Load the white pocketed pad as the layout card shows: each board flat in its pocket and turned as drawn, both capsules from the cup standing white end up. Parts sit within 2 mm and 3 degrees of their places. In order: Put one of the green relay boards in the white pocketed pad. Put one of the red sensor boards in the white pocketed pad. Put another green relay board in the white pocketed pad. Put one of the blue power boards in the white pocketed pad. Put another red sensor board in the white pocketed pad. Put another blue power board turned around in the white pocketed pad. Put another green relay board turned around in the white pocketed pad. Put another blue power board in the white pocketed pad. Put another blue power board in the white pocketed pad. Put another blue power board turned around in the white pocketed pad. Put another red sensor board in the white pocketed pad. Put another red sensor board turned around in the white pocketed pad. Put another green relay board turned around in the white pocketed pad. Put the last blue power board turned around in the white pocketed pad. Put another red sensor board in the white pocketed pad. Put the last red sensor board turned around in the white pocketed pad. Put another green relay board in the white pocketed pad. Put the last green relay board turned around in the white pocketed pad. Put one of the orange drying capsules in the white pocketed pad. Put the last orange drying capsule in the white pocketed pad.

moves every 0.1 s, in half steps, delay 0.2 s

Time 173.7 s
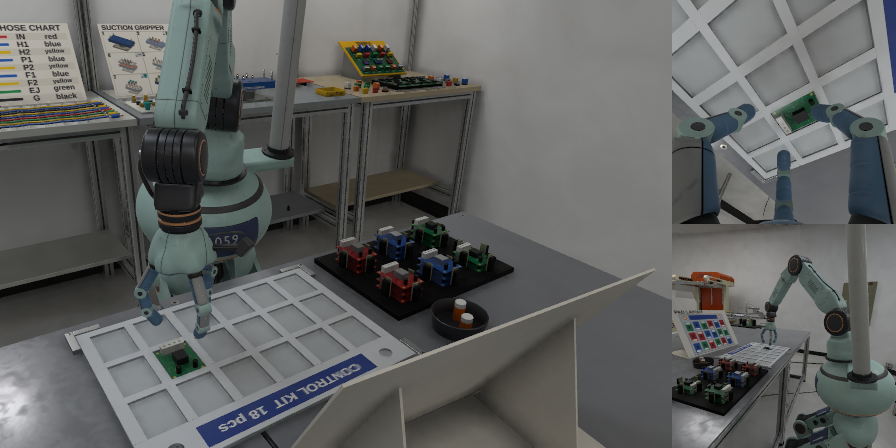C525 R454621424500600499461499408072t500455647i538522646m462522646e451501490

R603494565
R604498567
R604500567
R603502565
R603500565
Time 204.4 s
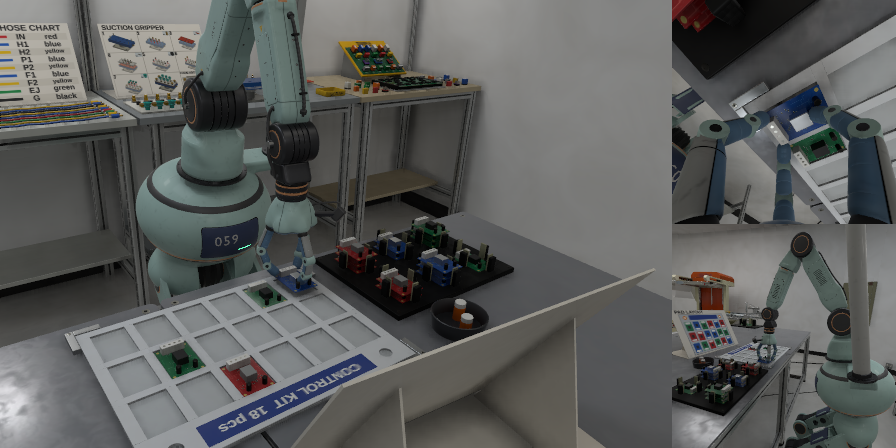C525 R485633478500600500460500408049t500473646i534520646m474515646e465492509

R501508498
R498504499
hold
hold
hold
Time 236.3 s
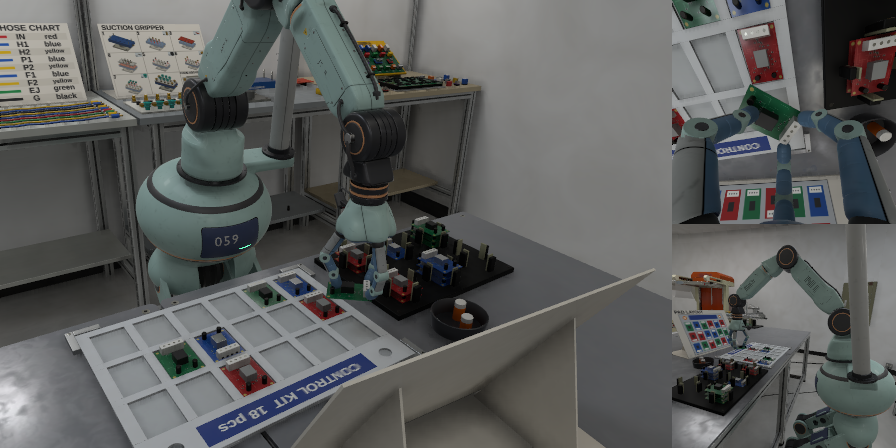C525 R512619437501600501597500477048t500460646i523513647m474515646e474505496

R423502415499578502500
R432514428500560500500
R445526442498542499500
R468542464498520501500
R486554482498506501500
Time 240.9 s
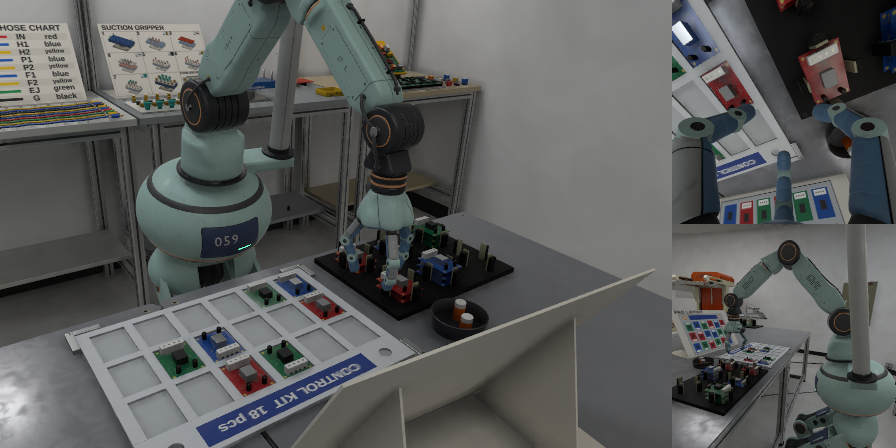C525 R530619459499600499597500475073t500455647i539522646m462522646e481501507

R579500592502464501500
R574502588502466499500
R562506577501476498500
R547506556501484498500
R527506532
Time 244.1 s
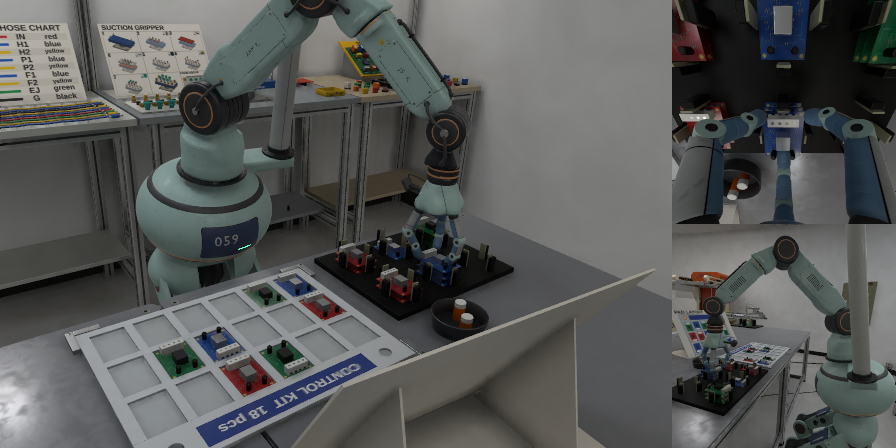C525 R556626491500600500599500513052t500471647i528517646m464520647e495506517

Rt500505500i496498500
R500498500t500501500i499499500m502499500
R500494500t500502499i498498499m504498499
R500482500
R500472500
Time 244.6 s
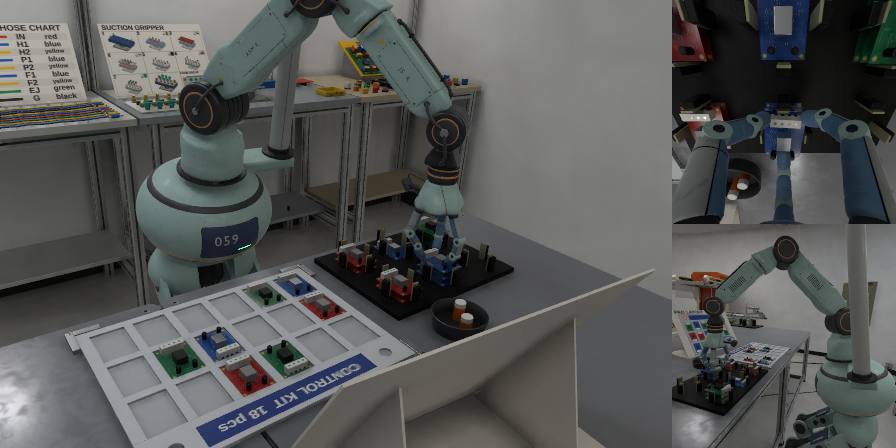C525 R556626491500600500599500513049t500474647i526516647m464520647e495506517

R500472500
R500480500
R500492500
R500498500
hold
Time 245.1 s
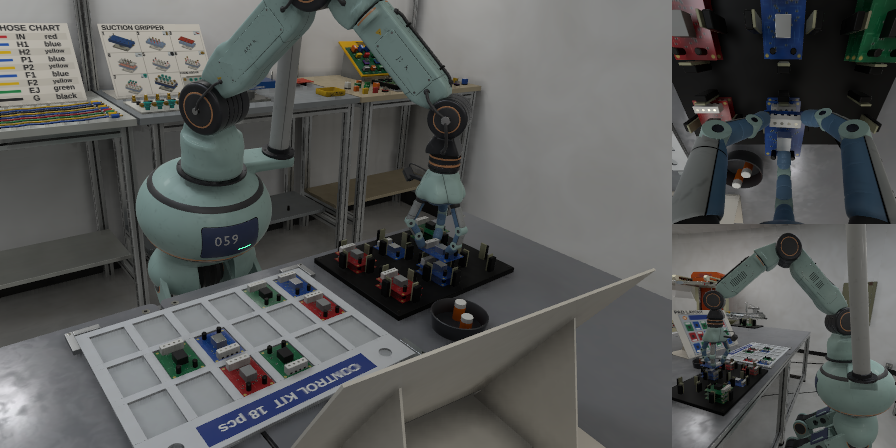C525 R556620491500600500599500513049t500474647i526515646m465520646e493503518

hold
R495498495
R489498487
R471496469
R451494450500498500500
R434494430
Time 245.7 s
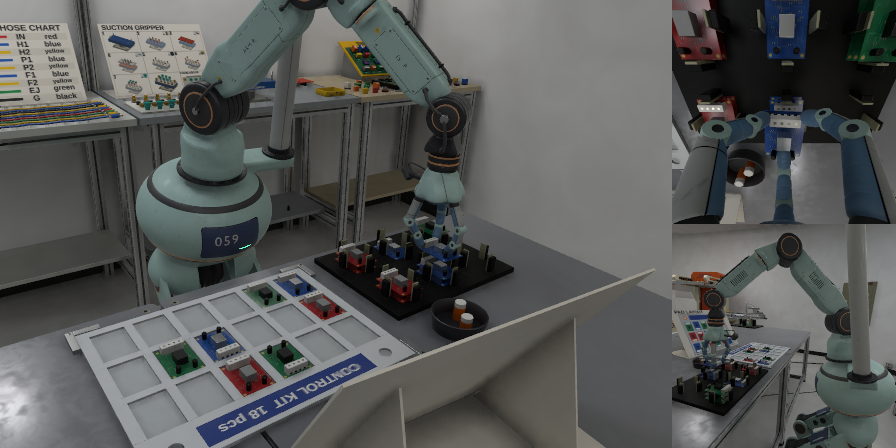C525 R553620487500600500599500513049t500474647i526515646m465520646e491502517

R421498417499498502500
R418498412499498502500
R418500414
R418500414498498499500
R415500409498496499500
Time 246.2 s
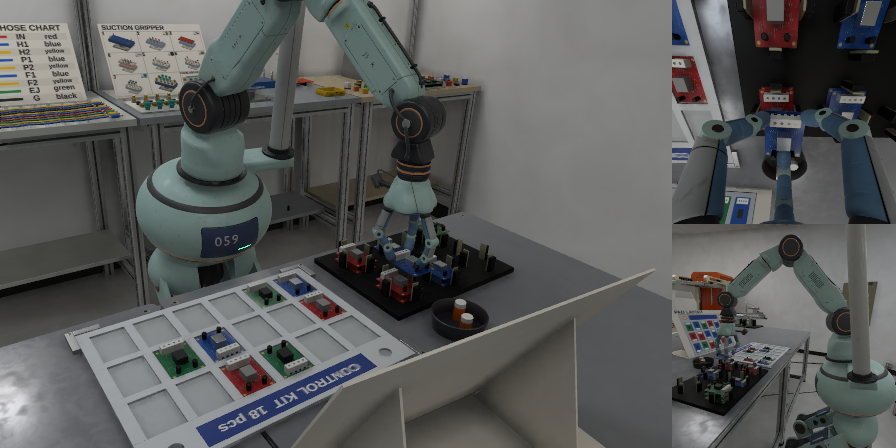C525 R532619466500600501599500515049t500474647i526515646m465520646e481500509

R417498409
R416500411499498502500
R418502414
R424506420498498501500
R439520436
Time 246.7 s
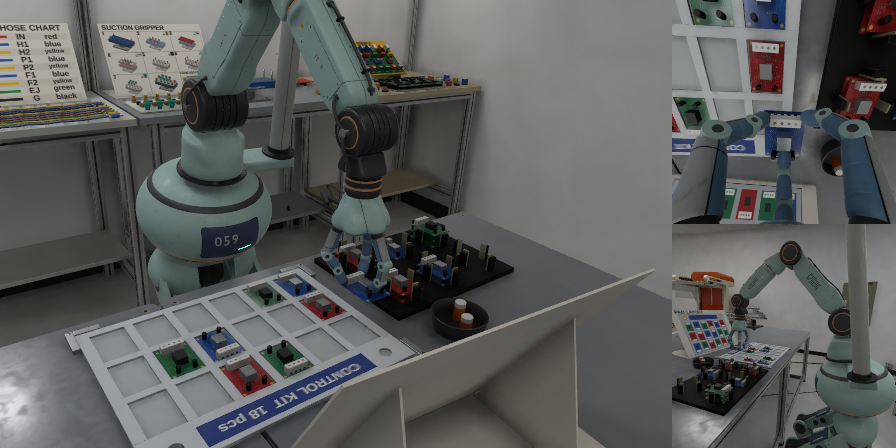C525 R511619444501600501599499517049t500474647i526515646m465520646e472501499

R458536456
R478550475
R492554490499500502500
R501538498
R500520500
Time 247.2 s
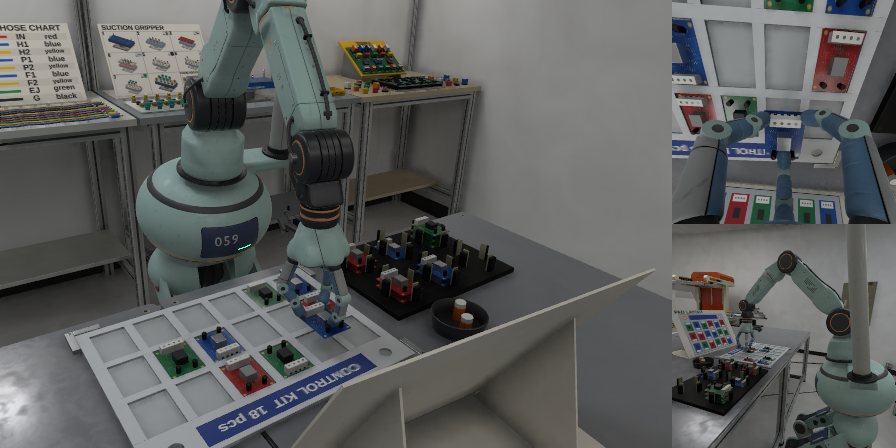C525 R498628431500600500598500518049t500474647i526515646m465520646e470509490

R499510502
hold
hold
hold
R500500500
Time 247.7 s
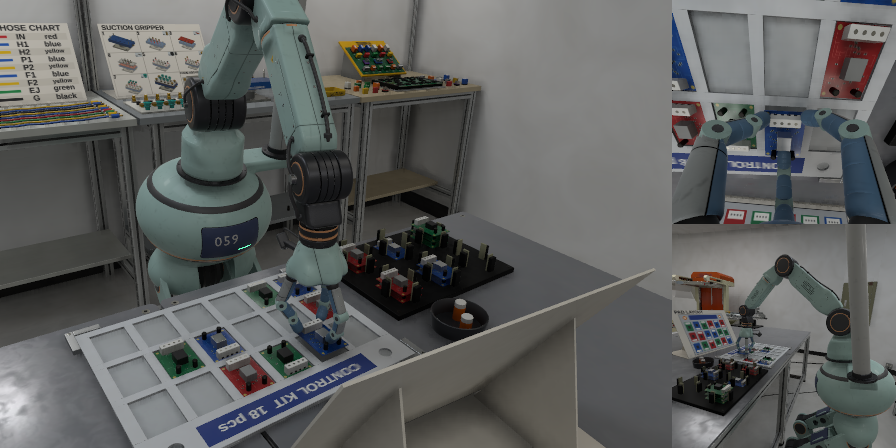C525 R498632431500600500598500518049t500474647i526515646m465520646e471510489

R500504500
R500508500
R500512500
R500514500
R500514500
hold
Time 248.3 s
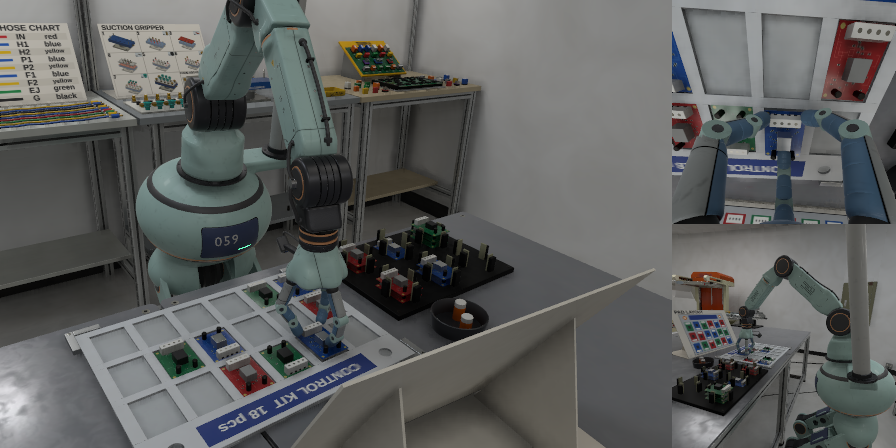C525 R498635431500600500598500518049t500474647i526515646m465520646e471511488

R500504500
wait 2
Ri498499499m502499500
Rt500501500i499500500m501500500
Rt500499500i501501500m499501500
Rt500496500i503501500m497501500
Rt500494500i505502500m495502500
Rt500480499i511506500m489506500
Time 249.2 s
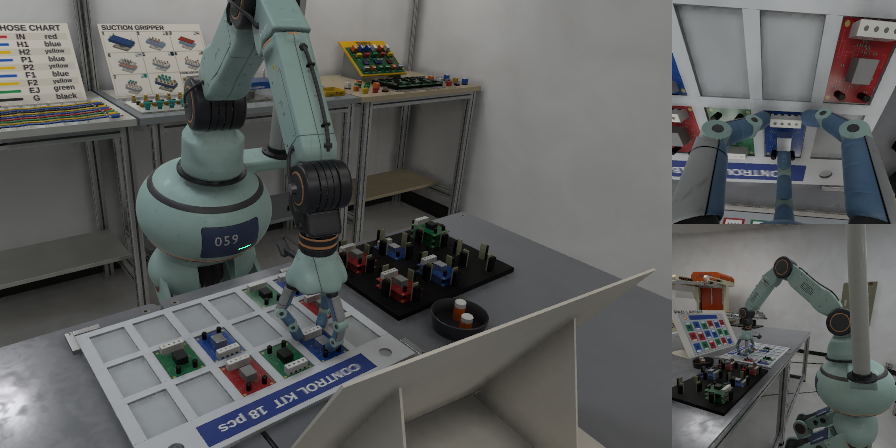C525 R498636431500600500598500518050t500473647i527516646m464521647e471512488

Rt500479499m493504500
Rt500484499m499501500
Rt500498500m505498500
R500496500t500504501m505497500
R502488501
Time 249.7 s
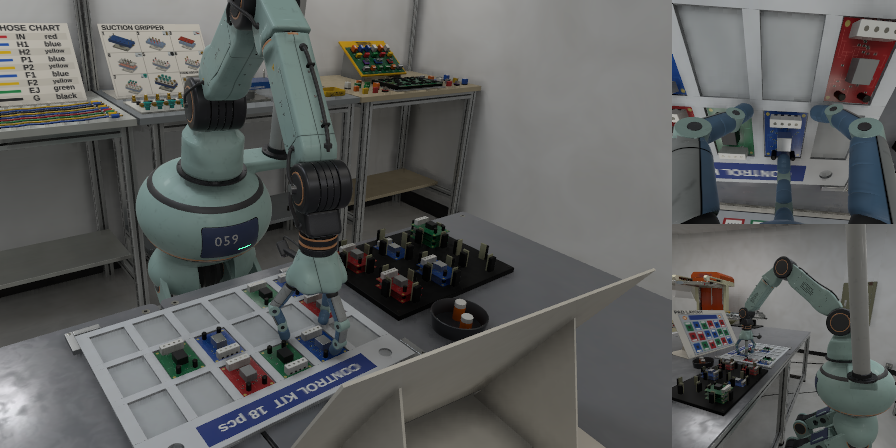C525 R498636431500600500598500518078t500451646i538521646m458524647e471512488

R503468503
R508448508t500501500
R524436527
R541436546500502500500
R561454566
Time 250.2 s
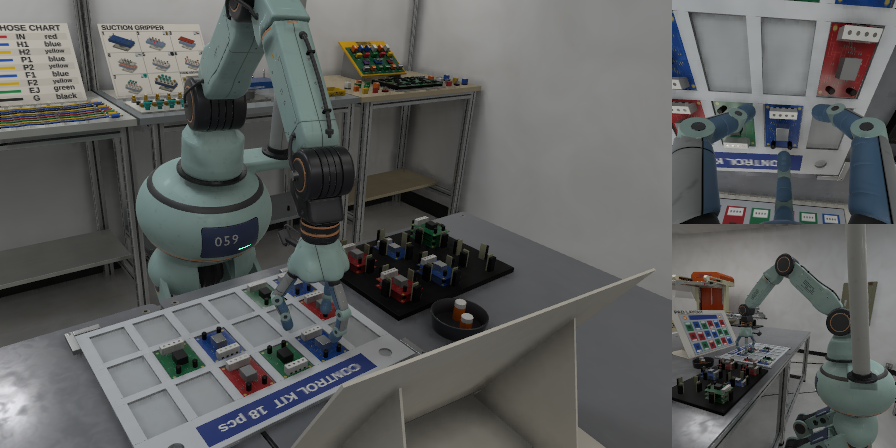C525 R501626434500600500598500518073t500455647i538522646m461522647e470506493

R576476579502502501500
R582490586502502499500
R586496589501502498500
R584500589500502500500
R584500589502502501500
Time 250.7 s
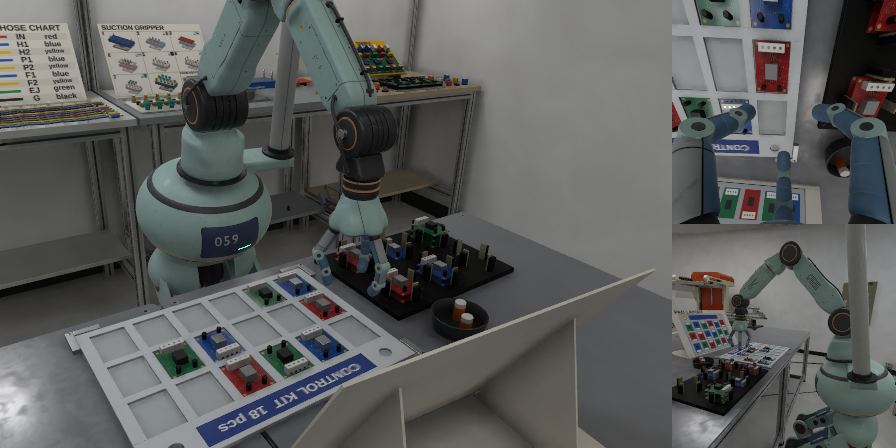C525 R519619452500600500599500516073t500455647i538522646m461522647e476500505

R586500589502502499500
R582500586501504498500
R582502588
R577502583502502499500
R565504567
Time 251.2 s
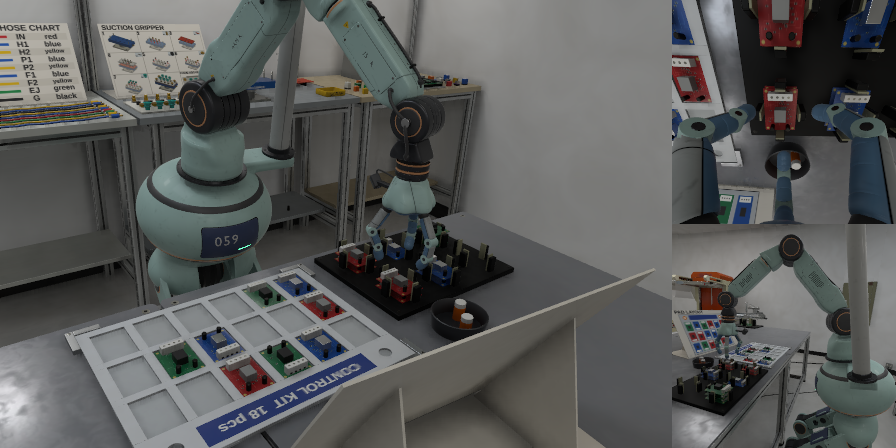C525 R545619479499600499599501513073t500455647i538522646m461522647e487501514

R547504550
R527504530
R513504512
hold
R500500500
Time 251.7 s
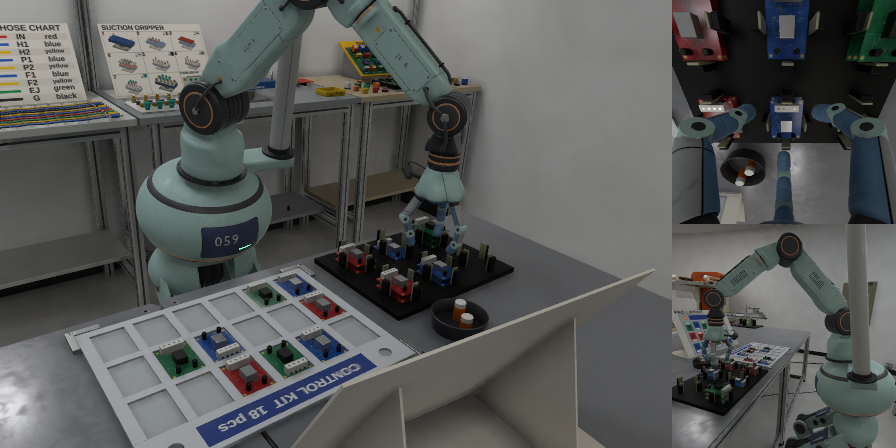C525 R556620491500600500599500513073t500455647i538522646m461522647e493503518

hold
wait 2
R500504500
R500508500
R498516499
R498524499
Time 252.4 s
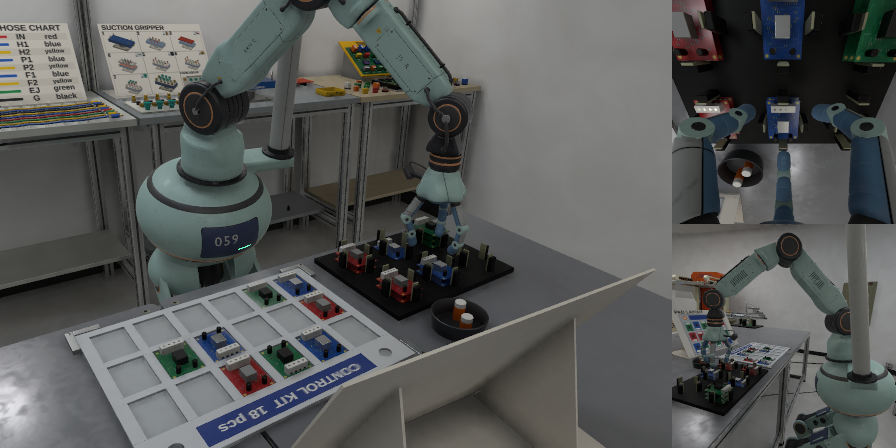C525 R556621491500600500599500513073t500455647i538522646m461522647e493504518

R500532500
R500534500
R500528500
R500520500
R500512500
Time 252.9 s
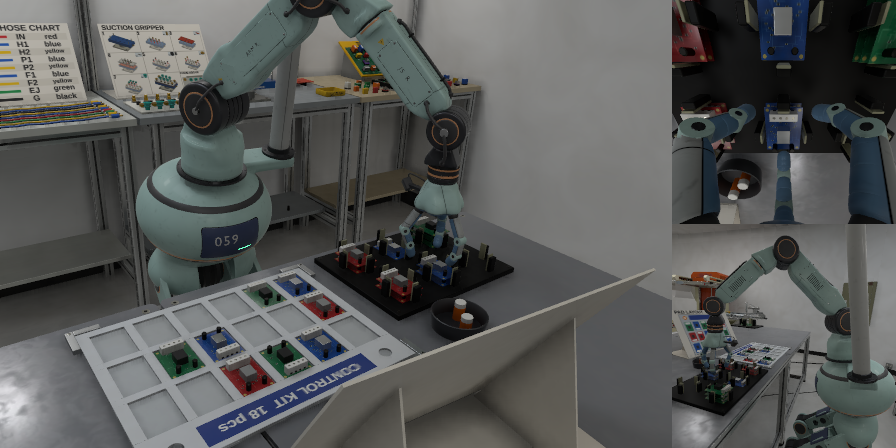C525 R556629491500600500599500513073t500455647i538522646m461522647e496507516

R500504500
hold
hold
Rt500505500i496498500m504498500
hold
Rt500505500i496498500m504498500
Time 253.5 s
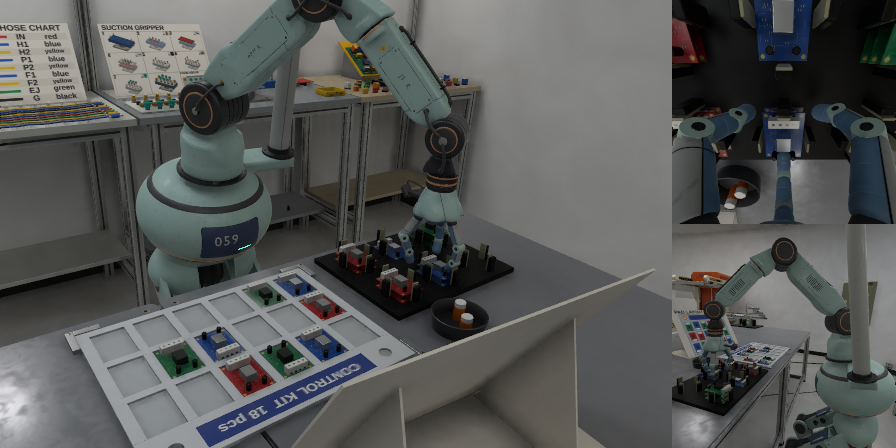C525 R556630491500600500599500513069t500458647i537521646m463521647e497508516

Rt500505500i496498500m505498500
Rt500505500i496498500m501499500
Rt500506500i496498500m500500499
Rt500506500i496498500m499500500
Rt500506500i496498500
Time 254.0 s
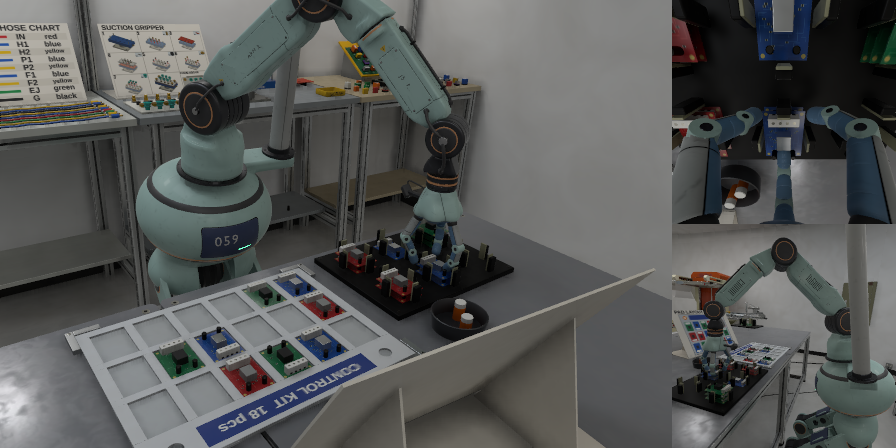C525 R556630491500600500599500513059t500465647i532518646m465520647e497508516

Rt500506500i496498500
Rt500506500i496498500
Rt500506500i496498501
Rt500506500i496498501
Rt500502499i498498499m504498499
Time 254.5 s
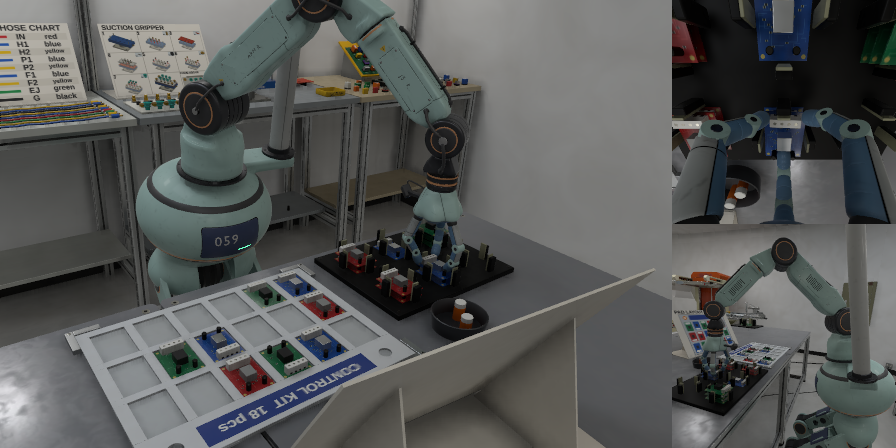C525 R556630491500600500599500513050t500474647i526516647m464521647e497508516

R500498500
R500484500
R500464500t500502499i498498499
R500454500
R500460500
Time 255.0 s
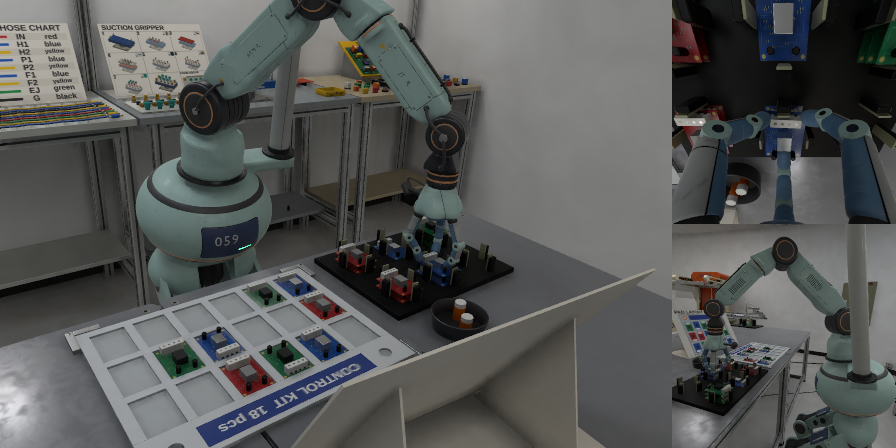C525 R556626491500600500599500513049t500474647i526515646m465520646e495506517

R500476500
R500490500
hold
hold
R495498497
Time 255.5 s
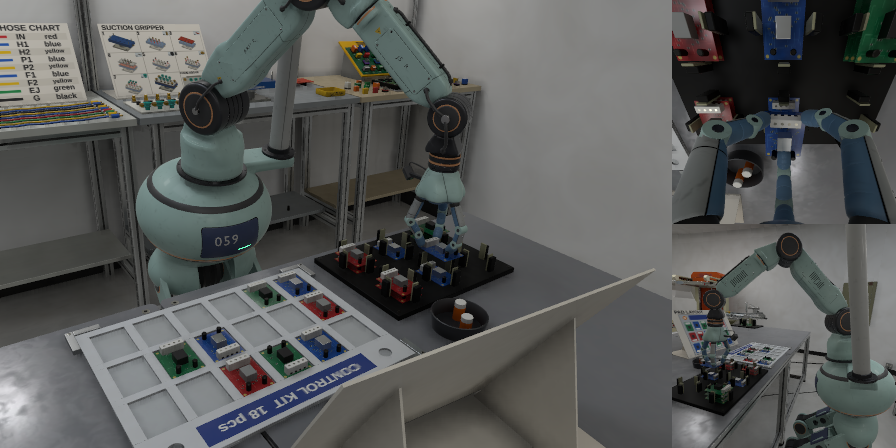C525 R556620491500600500599500513049t500474647i526515646m465520646e493503518

R486498490
R465496478
R441494464
R417494447500498500500
R405496439
R397498435499498502500
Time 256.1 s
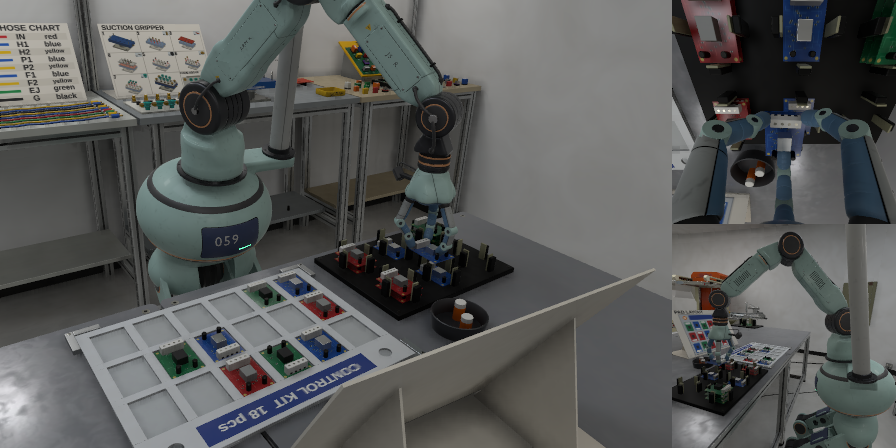C525 R543619483501600500599499513049t500474647i526515646m465520646e485499515

R399500436
R397500435
R395500435499498502500
R397500435
R397500435498498501500i497499499m502498500
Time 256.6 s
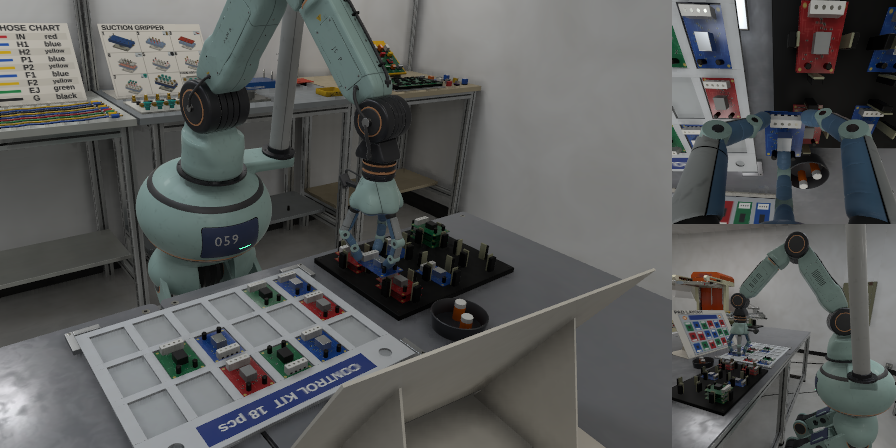C525 R515619466500600501599500515049t500474647i526515646m465520646e472494510

R398500433
R397500435499498502500
R395500435
R403504439
R417514447
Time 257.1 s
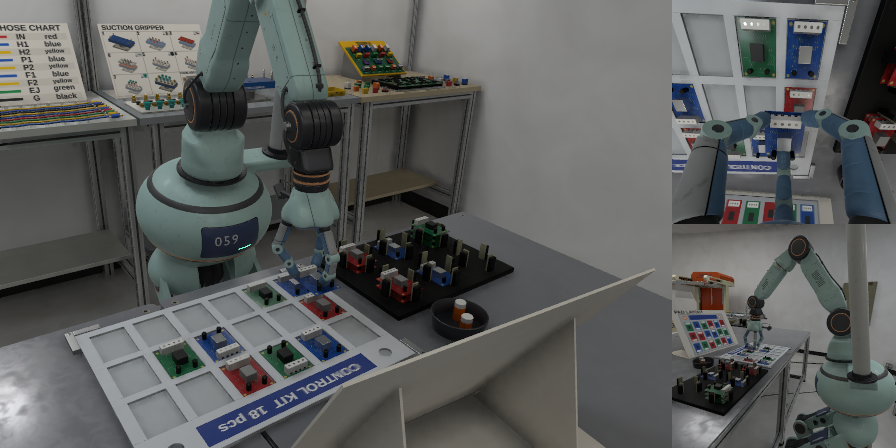C525 R489619450501600500599499517049t500474647i526516646m464520647e462494504

R435528458
R463546476
R485554488498498501500
R495544495m504499499
R498530499
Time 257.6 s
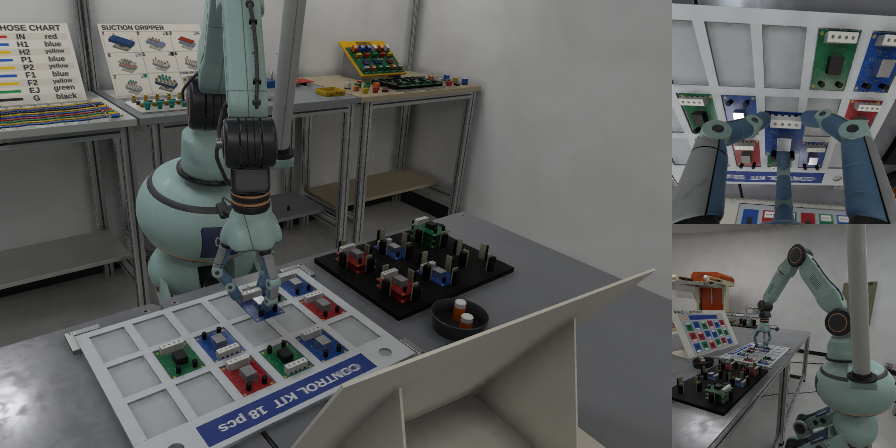C525 R471627439500600501599500517049t500474647i526516646m464520647e458499495

R499514502
hold
hold
R502502501
R502504501
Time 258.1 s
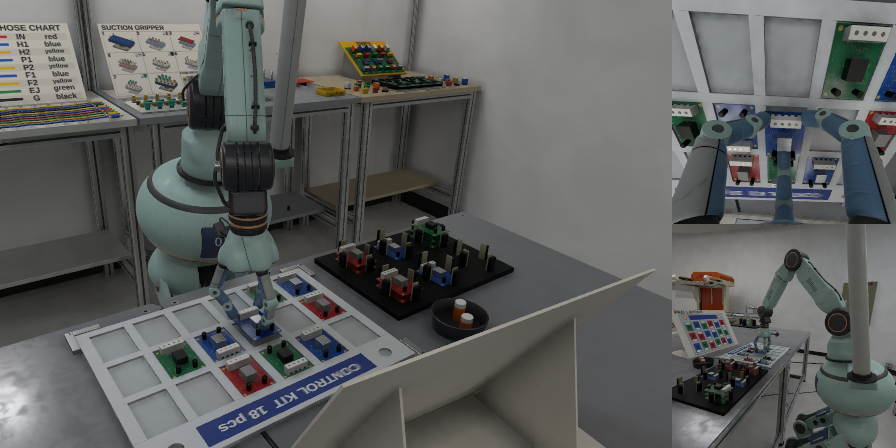C525 R471632439500600500598500517049t500474647i526516646m465520646e459501493

R499508502
R499512502
R500514500
R500514500
R500510500
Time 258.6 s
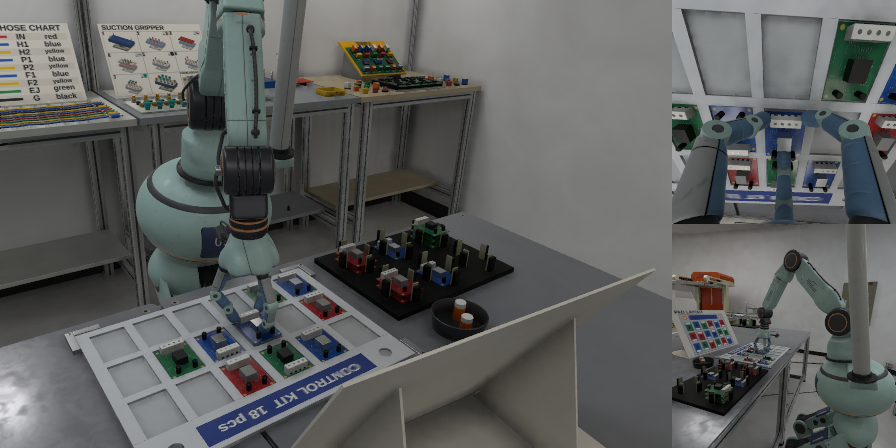C525 R471635439500600500598500517049t500474647i526516646m465520646e459503491

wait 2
Ri498498499m502499500
Rt500501500i499500500m501500500
Rt500499500i501501500m499501500
Rt500496500i503502500m497502500
Rt500494500i505503500m495502500
Rt500481500i512507500m490506500
Rt500482500i511506500m494503500
